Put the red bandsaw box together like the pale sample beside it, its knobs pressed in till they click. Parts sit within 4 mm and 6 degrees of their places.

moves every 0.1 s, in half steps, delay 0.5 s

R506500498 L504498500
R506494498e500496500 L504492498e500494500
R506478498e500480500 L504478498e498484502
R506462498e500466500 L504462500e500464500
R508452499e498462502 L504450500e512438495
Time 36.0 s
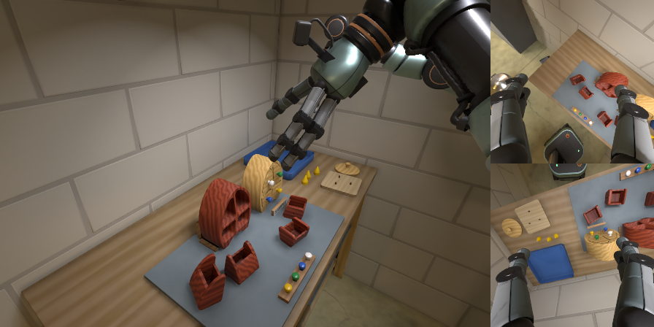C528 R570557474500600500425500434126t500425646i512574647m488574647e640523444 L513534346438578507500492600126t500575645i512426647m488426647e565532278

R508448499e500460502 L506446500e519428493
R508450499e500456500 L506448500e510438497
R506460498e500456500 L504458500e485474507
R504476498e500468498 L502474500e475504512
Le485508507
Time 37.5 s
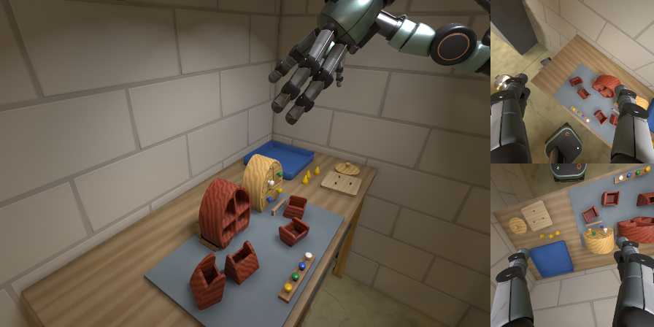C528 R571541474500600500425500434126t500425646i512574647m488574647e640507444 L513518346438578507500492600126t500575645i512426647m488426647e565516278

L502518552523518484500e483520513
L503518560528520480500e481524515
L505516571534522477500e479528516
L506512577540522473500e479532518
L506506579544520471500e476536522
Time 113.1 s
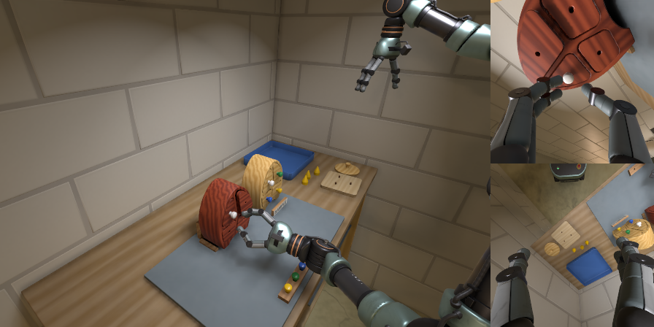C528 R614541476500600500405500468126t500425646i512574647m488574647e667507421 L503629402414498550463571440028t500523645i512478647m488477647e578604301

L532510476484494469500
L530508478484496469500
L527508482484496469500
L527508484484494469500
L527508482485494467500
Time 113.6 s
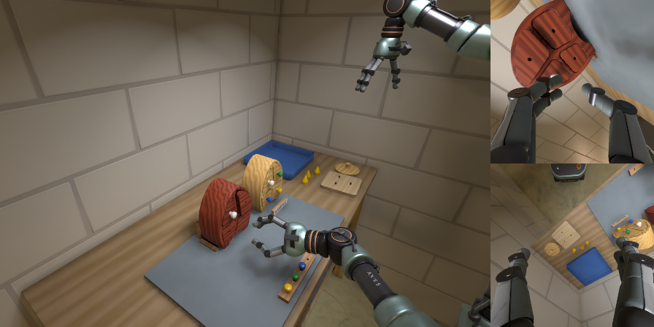C528 R614541476500600500405500468126t500425646i512574647m488574647e667507421 L513632394415529544485568428029t500523645i512478647m488477647e576599291

L525508482485496467500
L525508484485496467500
L525508484485494467500
L527506482483494467500
L527506482482496469500
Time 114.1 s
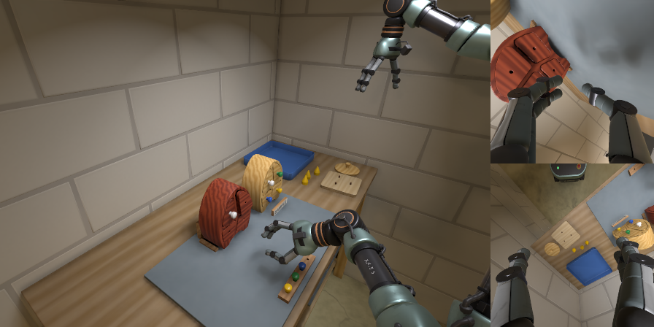C528 R614541476500600500405500468126t500425646i512574647m488574647e667507421 L520636389426559534508557418029t500523645i512478647m488477647e567593290

L527506482484496469500
L525506482484494469500
L525506482482494469500
L525506484482496469500
L525506484484498473500
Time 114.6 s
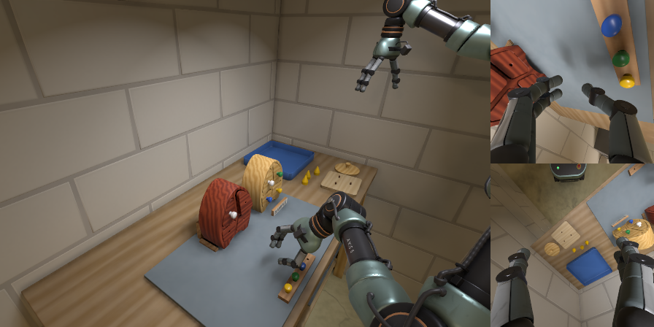C528 R614541476500600500405500468126t500425646i512574647m488574647e667507421 L527639384447583520527538412029t500523645i512478647m488477647e553583293

L523504486486498477500
L517502489489498481500
L513502491493498487500
L506500494496498494500
hold
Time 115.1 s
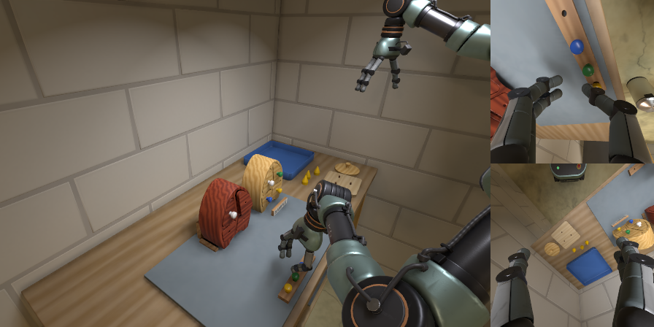C528 R614541476500600500405500468126t500425646i512574647m488574647e667507421 L535642378476597502539512409029t500523645i512478647m488477647e546578298

hold
hold
hold
L503516492
L501534488t500498500i500503500m500503500
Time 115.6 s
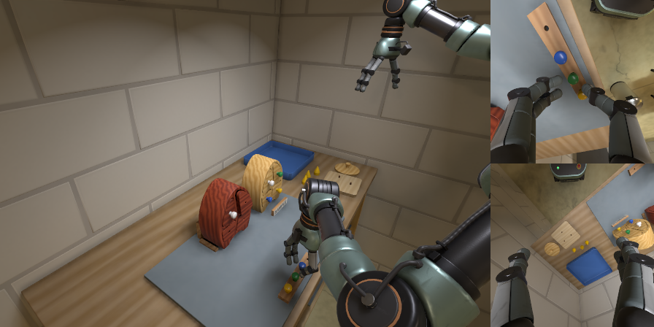C528 R614541476500600500405500468126t500425646i512574647m488574647e667507421 L539644376488599495541500409029t500523645i512478647m488477647e546579300

L501536490t500496499i500503499m500503499
L502528494500502502500t500498500i500502500m500503500
L502516496t500495499i500504499m500504499
Lt500501500i500499500m500499500
Lt500501500i500500501m500500501
Lt500498501i500503501m500503501
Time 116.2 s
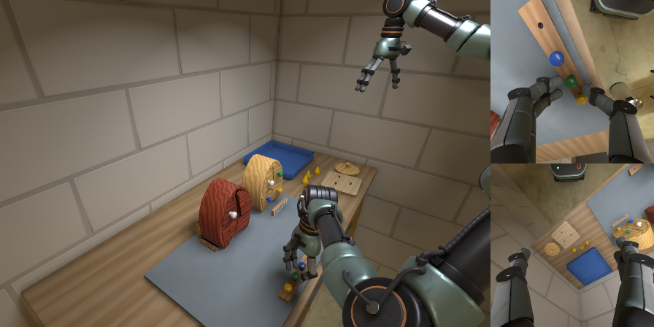C528 R614541476500600500405500468126t500425646i512574647m488574647e667507421 L538649375488599495541500409027t500523645i512479647m488478647e548581299

hold
Lt500496501i500505500m500506500
Lt500495500i500506500m500506500
Lt500494500i500506500m500506500
Lt500499500i500501500m500506500
Lt500494498i500505498m500505498
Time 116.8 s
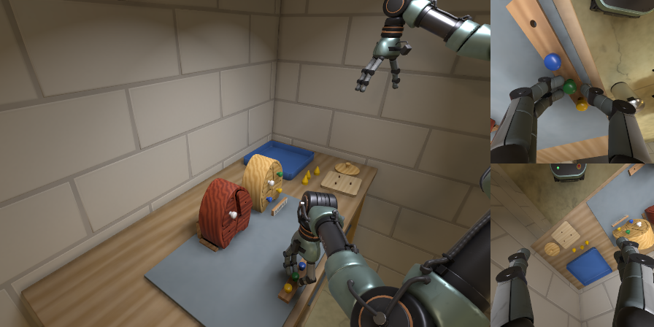C528 R614541476500600500405500468126t500425646i512574647m488574647e667507421 L538652375487599495540500409021t500520645i512481647m488481647e551585299

Lt500485492i500513494m500512494
Lt500477488i500518492m500517492
Lt500481491i500514494m500513494
L504494498t500483492
L502478500i500515494
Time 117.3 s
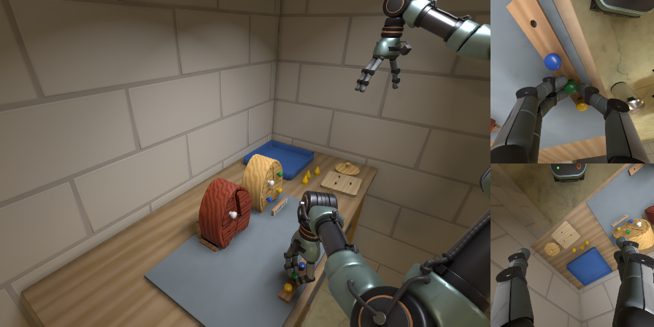C528 R614541476500600500405500468126t500425646i512574647m488574647e667507421 L538652375487599495540500409013t500516647i512485648m488487648e551585299

L502462502502500502500
L497462508505500508500
L493472511511500515500
L490478519516498521500
L488480525520500528500
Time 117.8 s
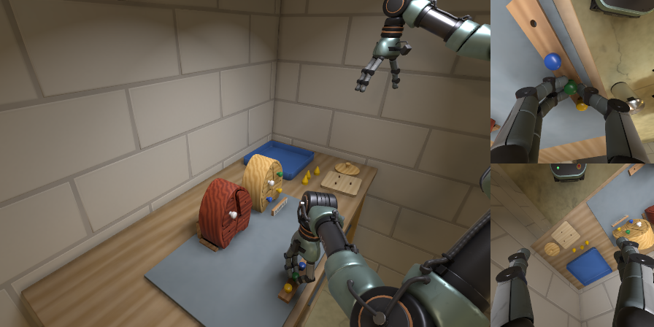C528 R614541476500600500405500468126t500425646i512574647m488574647e667507421 L538651375487599495540500409010t500514645i512486647m488488647e551585299

L488482527520500530500
L486484527522500530500
L484486527522500532500
L484486527522500532500
L486486527522500532500t500482492i500516493m500514494
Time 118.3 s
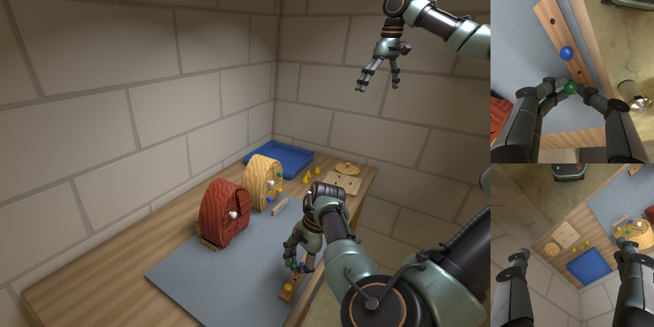C528 R614541476500600500405500468126t500425646i512574647m488574647e667507421 L536643379474597504540514409010t500514645i512486647m488488647e548580297

L486486527522502532500t500480490i500518492m500515493
L486486525522502532500t500478489i500520491m500517492
L484486525524500532500t500477488m500518491
L484486527524500532500
L484486529522502532500
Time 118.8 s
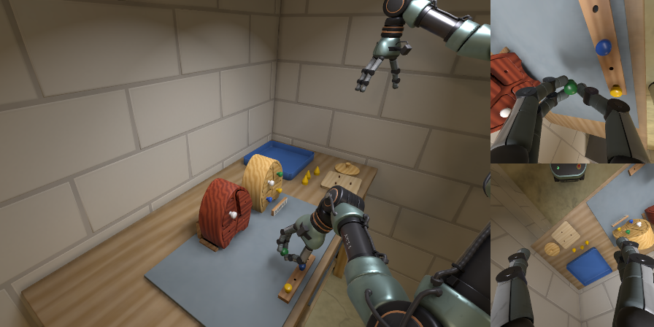C528 R614541476500600500405500468126t500425646i512574647m488574647e667507421 L531640387451585520533540414010t500514645i512486647m488488647e557588295

L484484529522502532500
L482484529524500532500t500479490i500519492m500516493
L482484531524500532500t500480490i500518492m500515493
L481484535524502532500t500483492i500516493m500513494
L479484536522502532500t500480490i500518492m500515493
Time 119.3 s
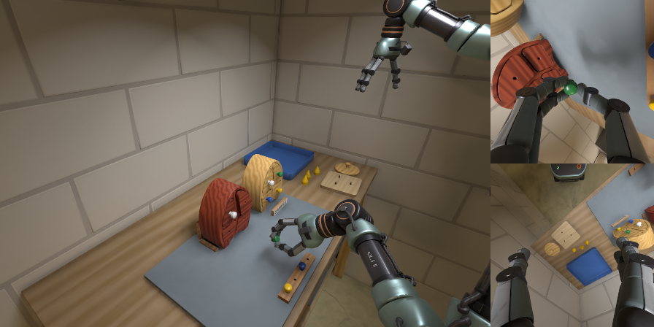C528 R614541476500600500405500468126t500425646i512574647m488574647e667507421 L526636395430561536518564425009t500514645i512486647m488489646e574599294

L477482536522500532500t500484493i500515494m500512495
L479482534522500530500
L479484534520502526500
L479486532516502521500
L478488528513500517500
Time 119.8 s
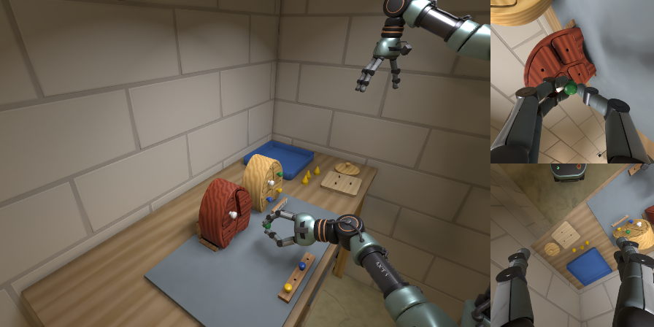C528 R614541476500600500405500468126t500425646i512574647m488574647e667507421 L520632404417530547496580441009t500514645i512486647m488489646e586606299

L476492524507500509500
L475494518
L485496509
L498496502
hold
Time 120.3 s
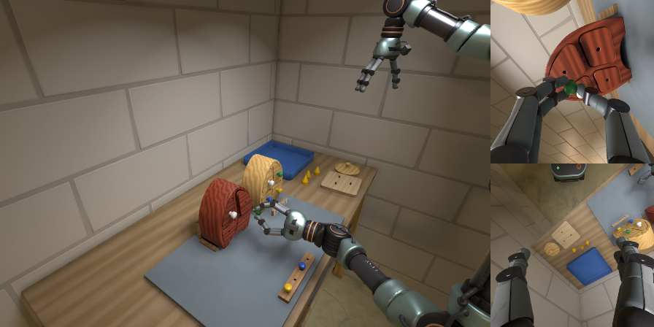C528 R614541476500600500405500468126t500425646i512574647m488574647e667507421 L513627415413497550473586458010t500514645i512486647m488488646e588611313

hold
L502498498
hold
L502496502500498502500
L502494506502496502500
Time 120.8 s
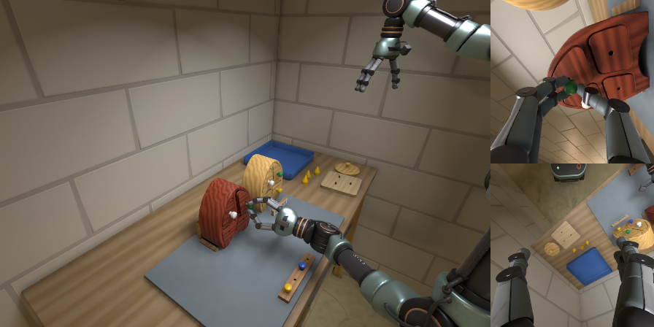C528 R614541476500600500405500468126t500425646i512574647m488574647e667507421 L508627419414494550471587459010t500514645i512486647m488488646e586611317

L502494506
L498494506
L494496506500500502500
L494496506
L494498506
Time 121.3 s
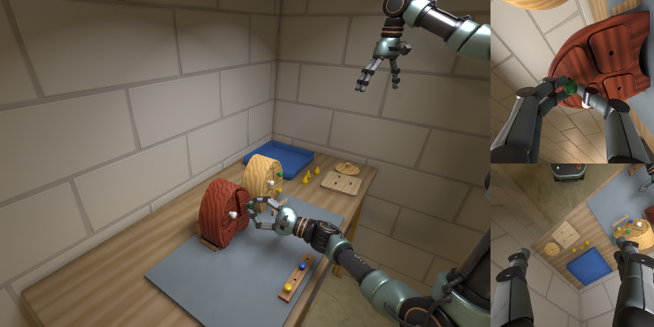C528 R614541476500600500405500468126t500425646i512574647m488574647e667507421 L508627419413494549471587459010t500514645i512486647m488488646e586611318

L494496506
L494496506
L494498504
L496500504
L496500504
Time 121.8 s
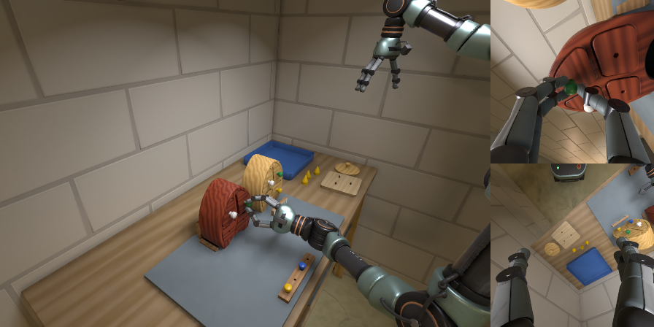C528 R614541476500600500405500468126t500425646i512574647m488574647e667507421 L506626421413493548470586459010t500514645i512486647m488488646e585611320

L494500506t500483492i500517492m500513494
L491502507t500481490i500519491m500515493
L489502507t500478489i500520490m500517492
Lt500478489i500521490m500518492
Li500522490
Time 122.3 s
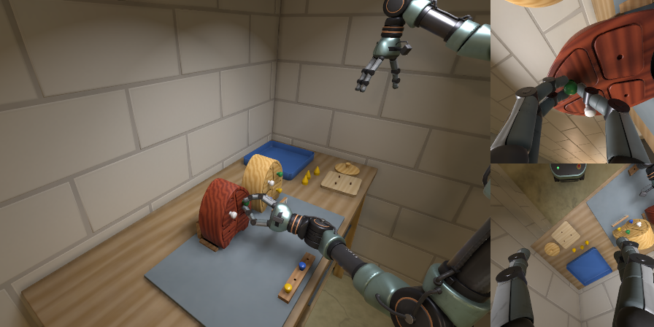C528 R614541476500600500405500468126t500425646i512574647m488574647e667507421 L504626422413493548470586460010t500514645i512486647m488488646e584611322

hold
hold
L496500504
L496500500
L498498496
L498496494t500484493i500517493m500514494
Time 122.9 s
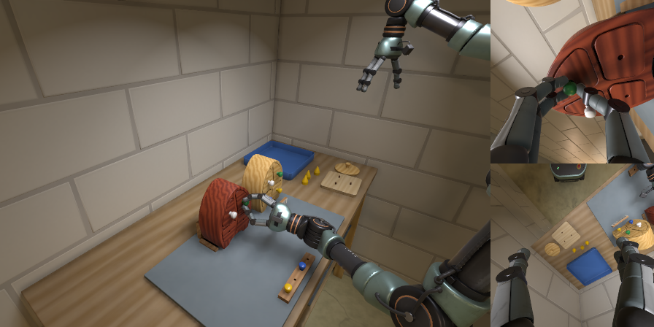C528 R615541475500600500405500468126t500425646i512574647m488574647e667508421 L504626422413492548470586459009t500513644i512486646m488488646e584611323

Lt500494498i500506498m500505498
L500496496t500501500i500499500m500499500
Lt500502500i500498500m500498500
Lt500503500i500497500m500497500
Lt500504500i500497500m500496500
Lt500506500i500496499m500493500
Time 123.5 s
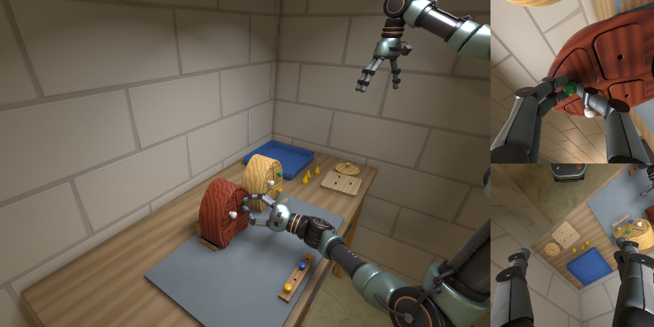C528 R615542476500600500405500468126t500425646i512574647m488574647e667508421 L504626422413493548470586459009t500513644i512486646m488488646e583611322

Li500496500
Lt500503501i500496500m500496500
Lt500502501i500499500
L504498496
L521498486i500501500
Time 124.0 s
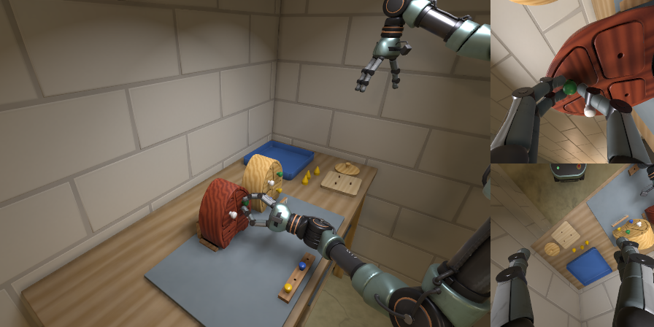C528 R614541476500600500405500468126t500425646i512574647m488574647e667507421 L504626422413493548470586459018t500517645i512482647m488484646e583611321

L538498473500500498500t500502500i500499500m500499500
L547500464494500494500
L547502462487502487500
L543506461481504482500m500499500
L537508463478504478500
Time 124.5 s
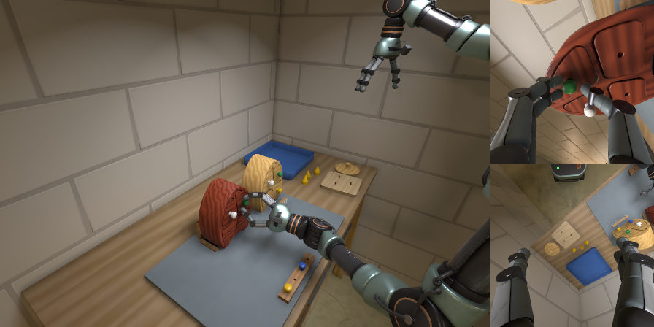C528 R614541476500600500405500468126t500425646i512574647m488574647e667507421 L504626422413493548470586459026t500522646i512478646m488479646e583611321

L533510466476504476500
L532510470476504476500
L532510470474504474500
L530510472476504474500
L528510474476504474500
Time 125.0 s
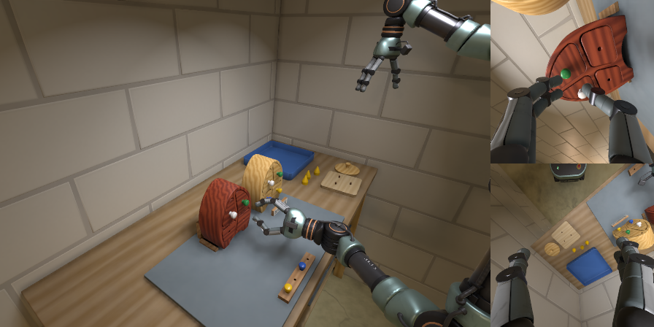C528 R614541476500600500405500468126t500425646i512574647m488574647e667507421 L515628412414508550479584450029t500524646i512477646m488478646e589609306

L526510474476504474500
L526510476476506472500
L526510478476506472500
L524510478476504472500
L524510480476504474500
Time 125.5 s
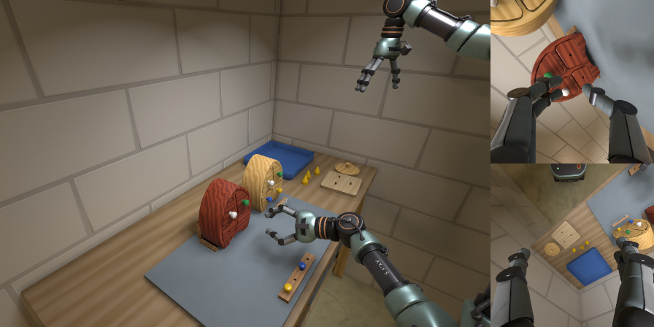C528 R614541476500600500405500468126t500425646i512574647m488574647e667507421 L523632404421539548496574433029t500524646i512477646m488477646e584605297

L524508480476504474500
L524508480478504472500
L524508480476504472500
L524508480476504474500
L526508478476504474500
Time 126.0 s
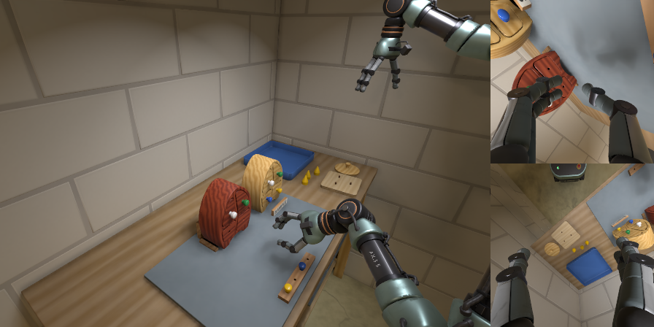C528 R614541476500600500405500468126t500425646i512574647m488574647e667507421 L530636398435565540508558419029t500524646i512477646m488477646e574600295

L526508478476504474500
L524508478476504474500
L524506480476504474500
L521506482478504476500
L519506483479504480500
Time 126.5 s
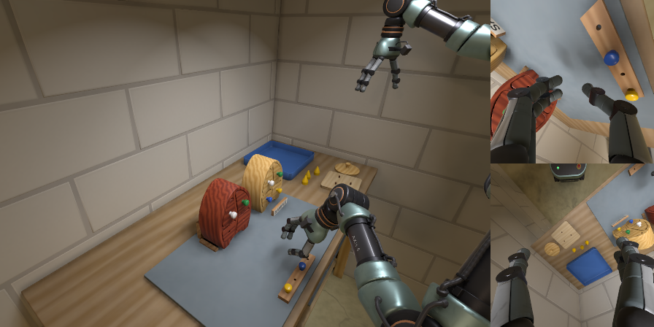C528 R614541476500600500405500468126t500425646i512574647m488574647e667507421 L537640392458588523516533407029t500524646i512477646m488477646e560593299

L515504487485502485500
L513500493491502489500
L506500494
hold
hold
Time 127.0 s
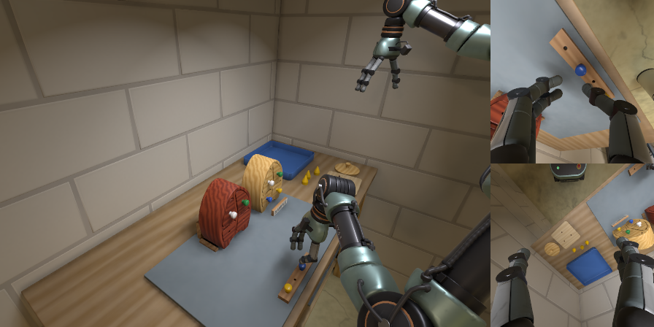C528 R614541476500600500405500468126t500425646i512574647m488574647e667507421 L543642386478597506517509402029t500524646i512477646m488477646e557593304

hold
L502516498
L502534496t500497500i500503500m500503500
L504536496t500496499i500503499m500503499
L504528496t500498500i500503500m500502500
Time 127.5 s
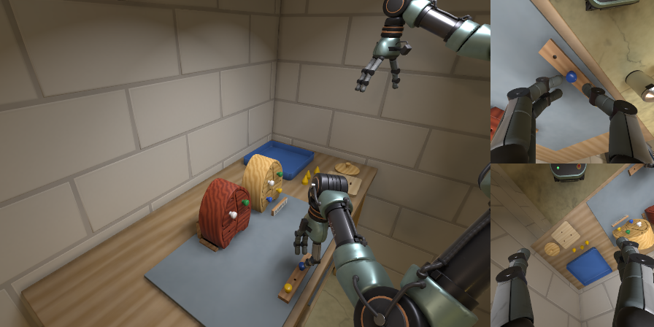C528 R614541476500600500405500468126t500425646i512574647m488574647e667507421 L545643384486599498516500401029t500524646i512477646m488477646e557594306

L502514498t500495498i500503499m500503499
L502502498500500500500t500501500i500499500m500499500
Lt500501500i500500501m500500501
Lt500498501i500503501m500503501
hold
Li500505500m500505500
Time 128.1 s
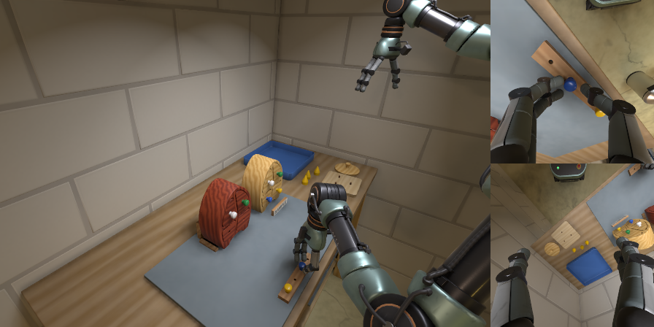C528 R614541476500600500405500468126t500425646i512574647m488574647e667507421 L545651384486599498516500401024t500521645i512480646m488480646e562598306

Lt500496500i500506500m500506500
Lt500495500i500506500m500506500
Li500506500m500506500
Lt500496498i500504498m500504498
Lt500487494i500511495m500511495
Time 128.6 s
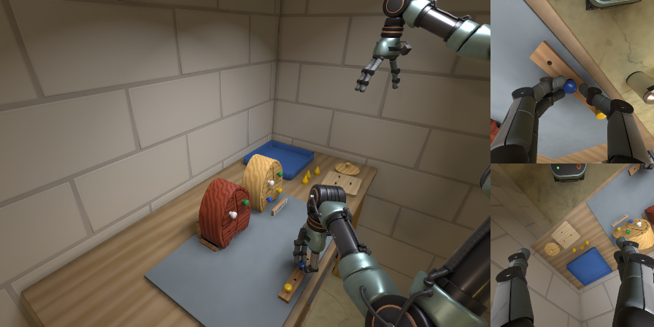C528 R614541476500600500405500468126t500425646i512574647m488574647e667507421 L545651384486599498516500401018t500518645i512483647m488483647e563598306

Lt500478488i500518491m500517491
Lt500476487i500519491m500518491
L502496498i500520491m500518492
L502480498
L500466498502498500500t500478489
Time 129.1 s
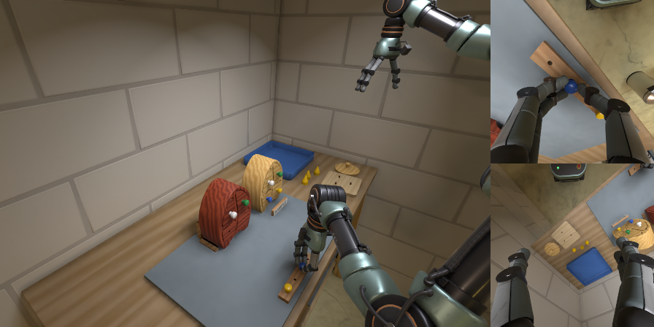C528 R614541476500600500405500468126t500425646i512574647m488574647e667507421 L545651384486599498516500401012t500516646i512486647m488487647e563598306

L496468500506496502500
L492478503512492503500
L486486505520486504500
L481490507526482504500
L479494506528480504500
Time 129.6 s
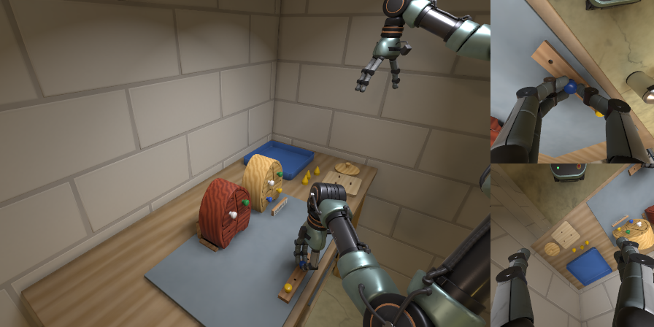C528 R614541476500600500405500468126t500425646i512574647m488574647e667507421 L545649384486599498516500401009t500513644i512487646m488488646e562597306

L479496506530480504500
L479498508532480504500
L479498508532478504500
L479500508530478504500
L479500508532480506500
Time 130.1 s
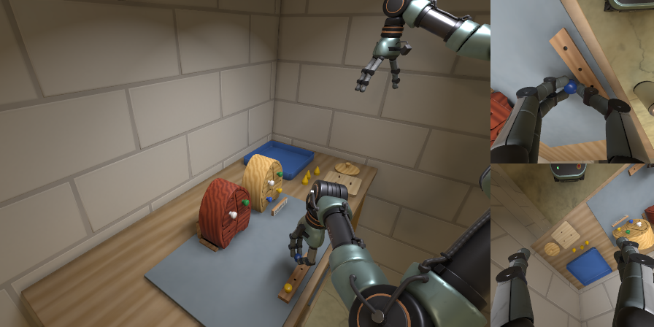C528 R614541476500600500405500468126t500425646i512574647m488574647e667507421 L540645386482598513527517405009t500514644i512487646m488488646e551585300

L479500506532480506500
L481498507530478506500
L479498506532478506500
L480500504532478506500
L482500505532478506500
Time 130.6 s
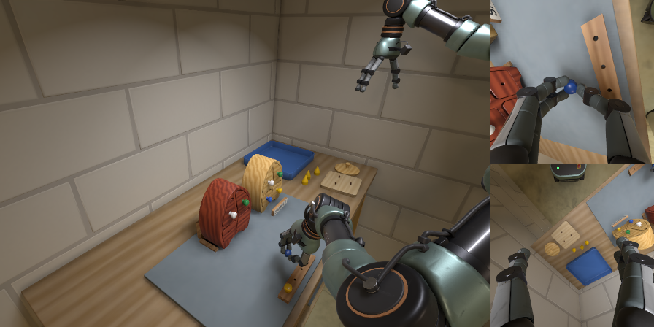C528 R614541476500600500405500468126t500425646i512574647m488574647e667507421 L534645389474590535544543421009t500513644i512487646m488488646e542568294

L481500507530478506500
L479500506530478506500
L479500508532478506500
L481500507532480506500
L481500507530480506500
